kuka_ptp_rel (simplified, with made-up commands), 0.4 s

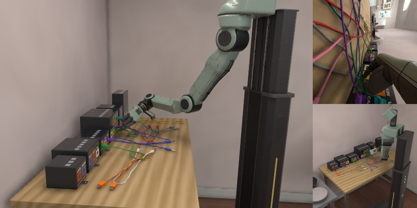R joints 59 29 61 63 -93 -151, 561 -393 50, 77 -11 -63, 21 97 10, 3, tips 19 43 148, 21 75 150, 8 54 76, -13 51 67. Torso joints 656. Base. Camera 646 1164 525, -18 -96 -20, -98 18 1

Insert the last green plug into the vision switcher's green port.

PTP_REL {A1 -0.22, A2 3.41, A3 -5.89, A4 -0.18, A5 -1.45, A6 -2.63}
GRIP(0.0)
SET_thumb({thumb_x 0.5, thumb_y 1.0, thumb_z -1.0})
SET_index({index_x 0.0, index_y -1.0, index_z -0.5})
